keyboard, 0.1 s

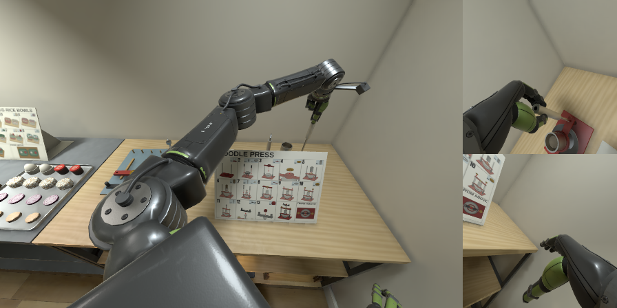R 353 575 27, 46 81 36, 64 -58 50, 96, tips 15 -12 123, 21 106 124, 4 106 125, -13 107 122, -28 104 102. L 349 332 575, 0 100 -1, -50 -1 -87, 11, tips 15 -33 124, 23 -59 125, 6 -58 125, -10 -43 56, -22 -42 51. Base. Head 51 43. Camera 646, 0 68 74, 100 0 0

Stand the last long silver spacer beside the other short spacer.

L> a1 f7 x11
